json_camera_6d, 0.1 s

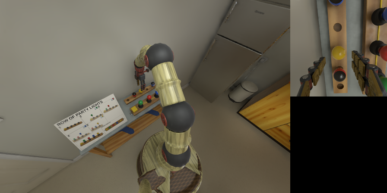R -45 -101 1026, -1 56 83, 59 67 -45, 64. Camera 923, 0 -56 -83
{"arm": {"position": [-0.045, -0.101, 1.026], "rotation": [0.809, -0.483, 0.336, 0.588, 0.670, -0.453], "gripper": 0.064}}

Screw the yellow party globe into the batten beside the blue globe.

{"arm": {"position": [-0.045, -0.096, 1.034], "rotation": [0.809, -0.483, 0.335, 0.588, 0.670, -0.454], "gripper": 0.064}}
